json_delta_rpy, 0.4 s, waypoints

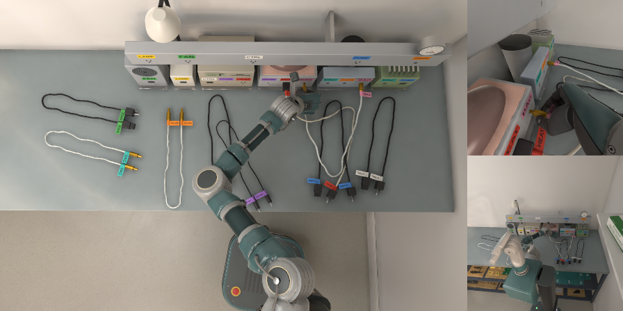R 40 -756 891, 12 -54 -83, -99 -10 -8, 4, tips 19 33 124, 16 58 125, 7 45 62, -10 43 56, -22 42 51. Base. Camera 224 -318 2125, 2 -13 -99, -98 -18 0

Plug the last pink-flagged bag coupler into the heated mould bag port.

{"arm": {"position": {"x": 0.6, "y": -1.5, "z": 0.3}, "rotation": {"roll": 1.0, "pitch": 0.2, "yaw": 0.5}, "grip": 0.00, "thumb": {"thumb_x": 1.2, "thumb_y": 13.9, "thumb_z": -4.8}, "index": {"index_x": 2.6, "index_y": -13.6, "index_z": -4.9}, "middle": {"middle_x": 0.0, "middle_y": 0.0, "middle_z": -0.1}, "ring": {"ring_x": -0.1, "ring_y": 0.3, "ring_z": -0.1}, "little": {"little_x": 0.6, "little_y": -0.8, "little_z": 0.2}}, "base": {"forward": 0.0, "left": -0.1, "turn_left": 0.0}}
